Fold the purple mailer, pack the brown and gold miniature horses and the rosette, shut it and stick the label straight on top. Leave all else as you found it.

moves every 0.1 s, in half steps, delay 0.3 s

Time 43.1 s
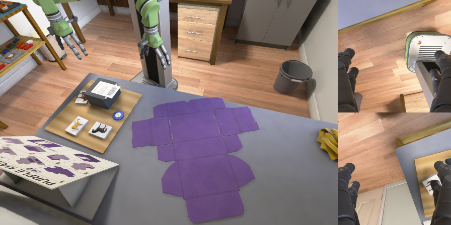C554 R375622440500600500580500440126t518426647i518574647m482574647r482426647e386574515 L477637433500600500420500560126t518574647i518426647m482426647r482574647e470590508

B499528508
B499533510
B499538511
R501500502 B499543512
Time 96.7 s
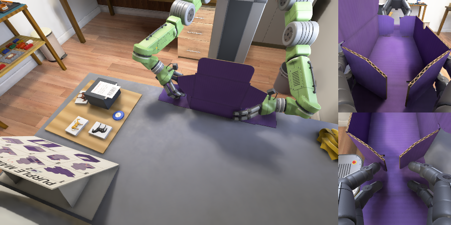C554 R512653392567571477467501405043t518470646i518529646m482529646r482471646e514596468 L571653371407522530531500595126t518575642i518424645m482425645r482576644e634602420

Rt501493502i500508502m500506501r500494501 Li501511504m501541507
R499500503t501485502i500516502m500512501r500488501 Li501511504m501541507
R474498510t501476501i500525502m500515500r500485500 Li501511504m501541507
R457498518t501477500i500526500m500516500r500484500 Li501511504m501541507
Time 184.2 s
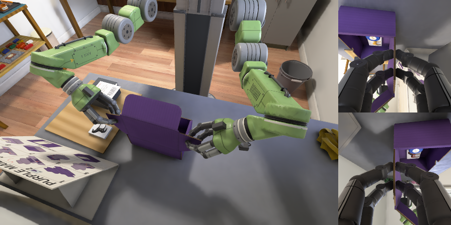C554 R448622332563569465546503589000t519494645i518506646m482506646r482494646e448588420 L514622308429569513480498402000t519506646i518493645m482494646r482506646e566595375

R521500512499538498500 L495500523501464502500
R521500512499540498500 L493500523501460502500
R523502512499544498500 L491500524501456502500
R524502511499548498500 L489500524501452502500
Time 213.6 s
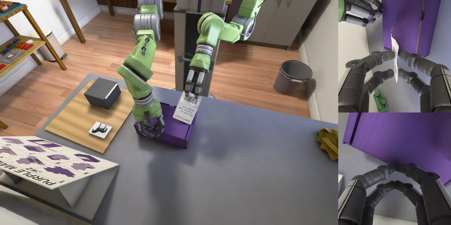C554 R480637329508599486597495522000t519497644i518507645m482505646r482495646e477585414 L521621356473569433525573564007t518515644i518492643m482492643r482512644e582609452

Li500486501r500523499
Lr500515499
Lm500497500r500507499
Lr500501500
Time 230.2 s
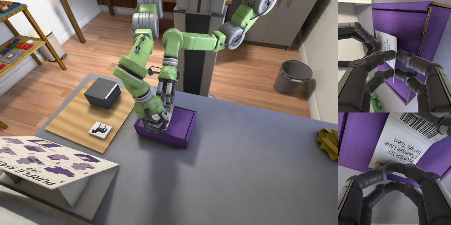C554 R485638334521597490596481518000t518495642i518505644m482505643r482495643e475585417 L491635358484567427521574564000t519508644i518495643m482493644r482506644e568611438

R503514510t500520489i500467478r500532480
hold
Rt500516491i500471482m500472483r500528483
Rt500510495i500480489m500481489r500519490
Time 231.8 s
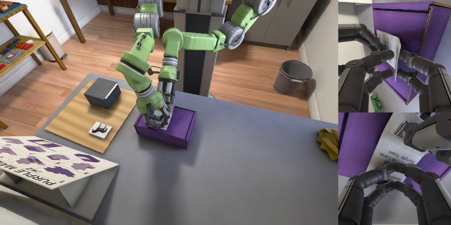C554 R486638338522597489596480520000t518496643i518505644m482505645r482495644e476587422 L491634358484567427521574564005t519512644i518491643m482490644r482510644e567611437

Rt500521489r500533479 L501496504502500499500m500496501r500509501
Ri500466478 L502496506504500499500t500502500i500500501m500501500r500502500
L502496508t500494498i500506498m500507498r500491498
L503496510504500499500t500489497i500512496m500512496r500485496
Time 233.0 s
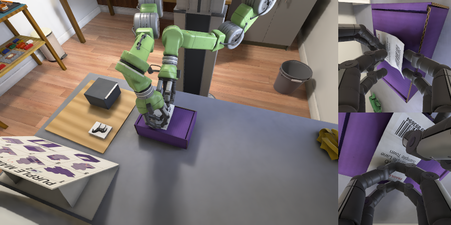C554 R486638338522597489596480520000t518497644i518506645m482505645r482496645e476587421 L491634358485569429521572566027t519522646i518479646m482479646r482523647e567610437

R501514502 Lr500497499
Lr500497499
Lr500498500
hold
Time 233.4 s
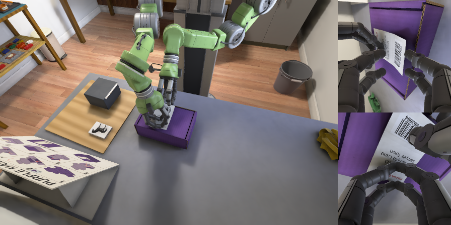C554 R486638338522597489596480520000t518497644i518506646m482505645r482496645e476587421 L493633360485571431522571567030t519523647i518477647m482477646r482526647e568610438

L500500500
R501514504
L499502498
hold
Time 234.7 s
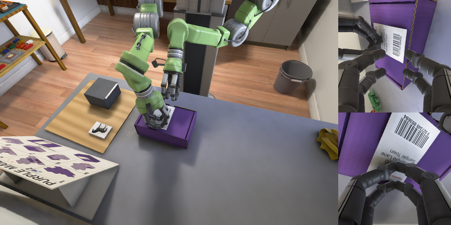C554 R486638338522597489596480520000t519497644i518506646m482505645r482496645e476587421 L498630365485570431522571567030t519523647i518477647m482477646r482523647e573609440

R513482540513542515500 L568478457522504495500
R516492552517554520500 L570480455522504497500
R516498552519558521500 L569482453523504495500
R511506543516548518500 L568482451523506495500
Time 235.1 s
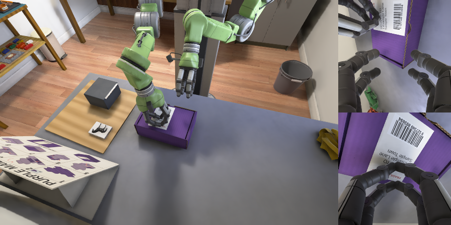C554 R486636340519598490597482513000t518497644i518506646m482505645r482496645e477586423 L513624362485577438524563574054t519535647i518465647m482465646r482535647e578606445

R507514527511532513500 L563484453522506495500e470482453
R502518514506516506500t500517489i500469480m500470481r500529481 L539488471514502498500e483494466
R502516506t500511493i500478487m500479488r500520488 L514494491e493498485
R501514504t500504497i500487493m500488494r500510494
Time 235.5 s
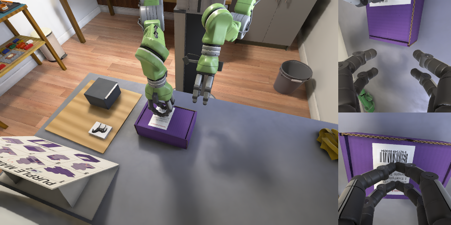C554 R489635350503600497597497475000t518497644i518506646m482505645r482496645e481583428 L528621352485587453529549582059t519538647i518462647m482462646r482538647e572601440

R501512504t500497500i500497499m500498499r500501499
Ri500498499m500499499r500501499
Rt500499500
Rr500501500
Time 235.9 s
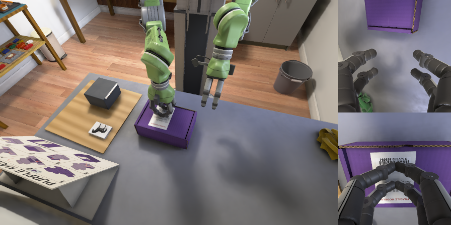C554 R489639352500600500595500468000t518495644i518506646m482505645r482495645e482584428 L533619348485590459530544585059t519538647i518462647m482462646r482538647e570600436

Rm500499500r500501500
R499504503
R499494503
R499482503
R499482503t500497500i500503500m500504500r500496500
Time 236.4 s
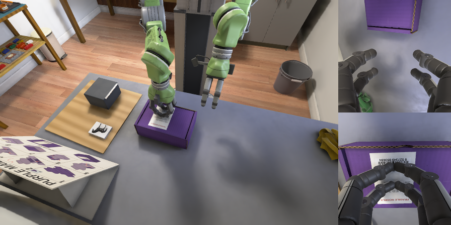C554 R489639352500600499595500468000t518492645i518506646m482506645r482494645e482584428 L533619349485590459530544585059t519538647i518462647m482462646r482538647e570600436

Rt500489501i500513501m500513501r500487501
Rt500484501i500518501m500518501r500482501
Rt500488501
hold
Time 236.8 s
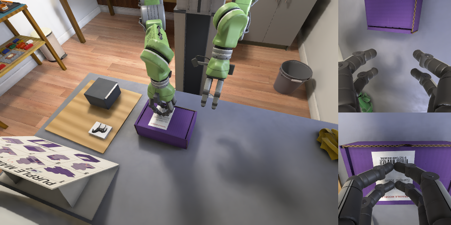C554 R489637352500600500595500468001t518490645i518507646m482509645r482491645e482583428 L533620349485590459530544585059t519538647i518462647m482462646r482538647e570600436

Rm500502500r500498500
R501500502i500501500
R501502502t500501500r500501500
R501506502m500499500
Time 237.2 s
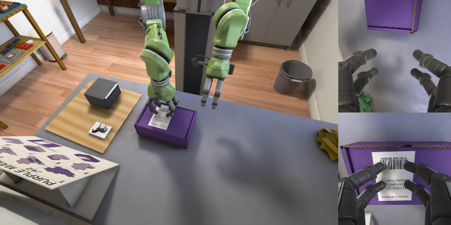C554 R489636352500600500595500468032t518476646i518524647m482525646r482475646e482583428 L533619349485590459530544585059t519538647i518462647m482462646r482538647e570600436

R499508503i500499500
R499512503
R500512500m500499500r500501500
R498496494
R493484485
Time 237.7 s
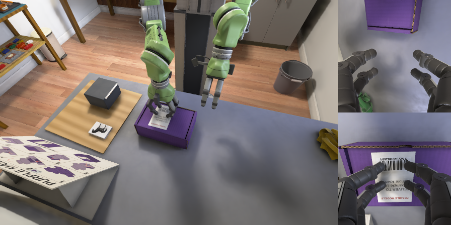C554 R489638352500600500595500468031t518477646i518524647m482524646r482476646e482584428 L533619349485590459530544585059t519538647i518462647m482462646r482538647e570600436

R487482466
R486490454
R489502466
R493510485
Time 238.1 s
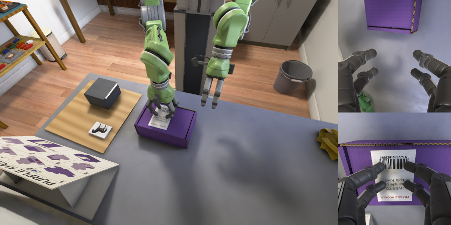C554 R489637350500600500595500468030t518477646i518523647m482523646r482477646e482583427 L533619349485590459530544585059t519538647i518462647m482462646r482538647e570600436

R497514499
R498514501
R499510503
hold
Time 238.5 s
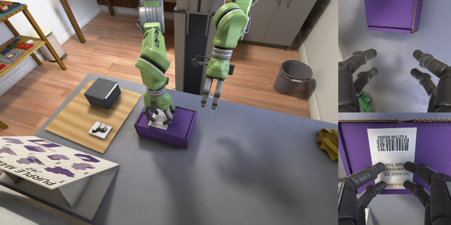C554 R487637343500600501595500468030t518477646i518523647m482523646r482477646e481581420 L533620348485590459530544585059t519538647i518462647m482462646r482538647e570600436

Rr500500501
Rm500500501
R499506503
R497486503
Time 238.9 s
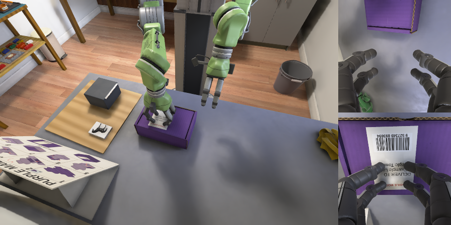C554 R486638343500600499595500468030t518477646i518523647m482523646r482477646e481582420 L533619349485590459530544585059t519538647i518462647m482462646r482538647e570600436

R492464509t500496500i500504500m500504501r500496501
R468448525496494501500t500491500i500509500m500509500r500491500
R439450546492488502500t500486501i500514500m500514500r500486500
R421450561490484501500e472512563
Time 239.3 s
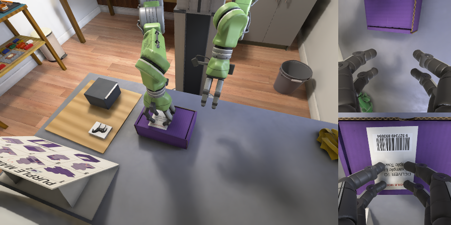C554 R486638343500600500595500468030t518477646i518523647m482523647r482477647e481581420 L533620349485590459530544585059t519538647i518462647m482462646r482538647e570600436

R412452566490484501500t500494500
R410454566492482502500
R409454564492482502500
R409456564490482503500
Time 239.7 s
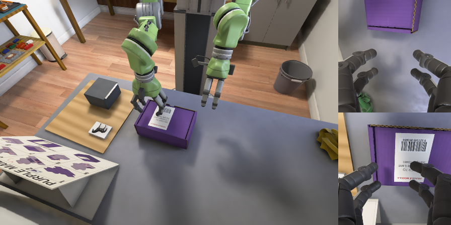C554 R475627350499600494597499475055t518464647i518535647m482535647r482465647e477581429 L533619349485590459530544585059t519538647i518462647m482462646r482538647e570600436

R414458561490484503500
R446472540495490504500
hold
hold
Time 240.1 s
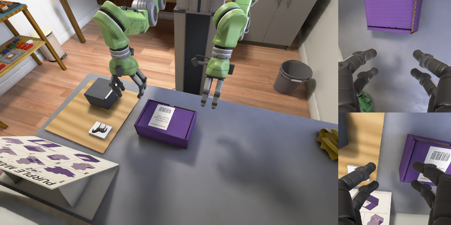C554 R457618363499599487599499487060t518462647i518537647m482538647r482462647e472584442 L533619349485590459530544585059t519538647i518462647m482462646r482538647e570600436

R503500501
hold
hold
hold
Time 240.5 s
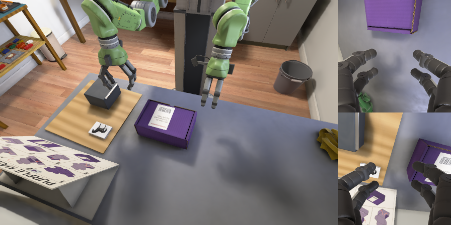C554 R450614368499599484600500492060t518462647i518537647m482538647r482462647e470586445 L533619349485590459530544585059t519538647i518462647m482462646r482538647e570600436

hold
hold
hold
hold
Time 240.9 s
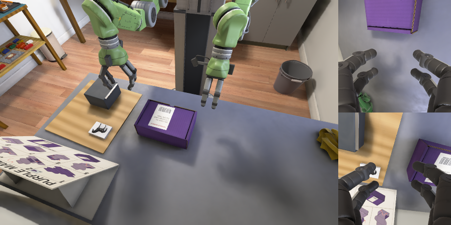C554 R450614368498599485600500491060t518462647i518537647m482538647r482462647e470586445 L533619349485590459530544585059t519538647i518462647m482462646r482538647e570600436

hold
hold
hold
hold
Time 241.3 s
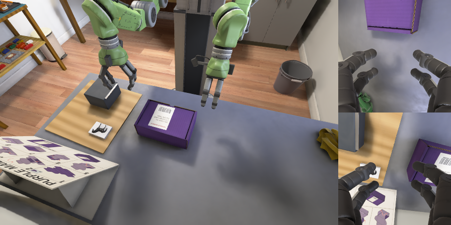C554 R450615368498599485600500491060t518462647i518537647m482538647r482462647e470586445 L533620349485590459530544585059t519538647i518462647m482462646r482538647e570600436

hold
hold
hold
hold
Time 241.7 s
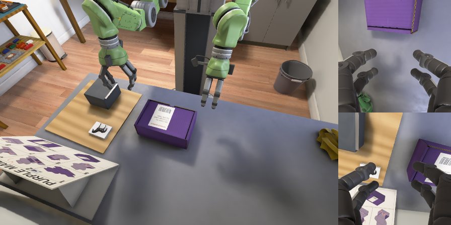C554 R450614368498599485600500491060t518462647i518537647m482538647r482462647e470586445 L533619349485590459530544585059t519538647i518462647m482462646r482538647e570600436

done
